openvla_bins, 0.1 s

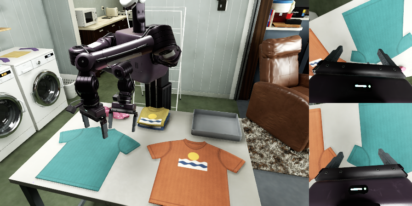R -159 120 966, -11 99 3, -97 -11 21, 110. L -247 113 836, 1 87 49, -79 -30 54, 110. Base. Camera 1513, -1 -86 -51

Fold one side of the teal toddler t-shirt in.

131 130 129 128 127 128 209 128 134 127 124 124 128 209 128 128 128
